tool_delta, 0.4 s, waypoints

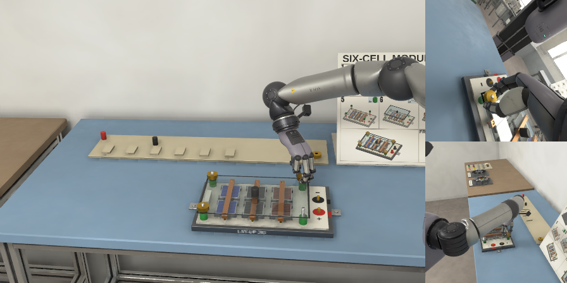R 183 638 1063, 1 100 -2, 38 -3 -92, 18, tips 14 24 104, 19 57 105, 4 53 105, -9 36 47. Base. Camera 694, -2 45 89, 100 5 0

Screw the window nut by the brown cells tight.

R502499500499496630485t503519493i499489497m500491496r500500500 B500500500
